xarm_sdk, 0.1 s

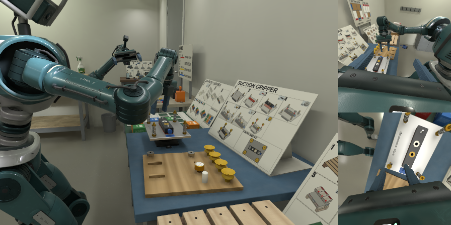R 460 -182 169, -6 23 -97, 95 31 2, 51. L 434 126 350, -15 -96 -22, -97 18 -14, 110. Base. Camera 106 -963 386, 44 86 -26, 89 -45 1
right.set_servo_cartesian([459.5, -181.9, 169.5, 179.0, -13.8, 108.3])
right.set_gripper_position(392)
left.set_servo_cartesian([434.1, 125.6, 350.3, -146.6, -75.0, -133.2])
left.set_gripper_position(850)
base.move(0.0, 0.0, 0.0)

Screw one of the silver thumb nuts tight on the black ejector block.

right.set_servo_cartesian([419.1, -224.5, 157.8, 180.1, -5.7, 127.6])
right.set_gripper_position(291)
left.set_servo_cartesian([434.0, 125.5, 350.6, -146.7, -75.0, -133.1])
base.move(-0.2, -0.1, 0.0)
